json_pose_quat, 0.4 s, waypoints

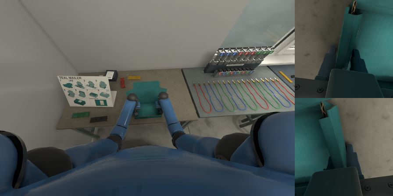R 488 -150 15, 0 0 -100, 2 -100 0, 13. L 483 78 24, 0 0 -100, 2 -100 0, 30. Base. Camera 98 -5 858, 53 -4 -85, -7 -100 0
{"right": {"position": [0.488, -0.150, 0.015], "rotation": [0.000, -1.000, -0.009, -0.001], "gripper": 0.013}, "left": {"position": [0.483, 0.078, 0.024], "rotation": [0.001, 1.000, 0.009, -0.001], "gripper": 0.030}, "base": [0.000, 0.000, 0.000]}

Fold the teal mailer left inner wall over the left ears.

{"right": {"position": [0.489, -0.150, 0.014], "gripper": 0.000}, "left": {"position": [0.483, 0.079, 0.021], "gripper": 0.020}}
